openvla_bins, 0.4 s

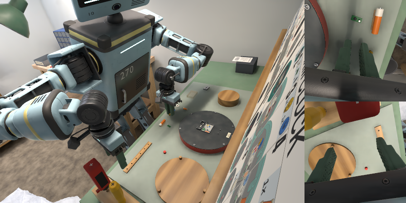R -117 182 579, 16 81 57, -70 -31 64, 70. L 92 55 905, 18 80 57, -71 -29 64, 15. Base. Camera 651, -18 -80 -57

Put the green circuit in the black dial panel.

156 155 162 128 128 128 162 114 157 128 131 141 137 35 128 128 128
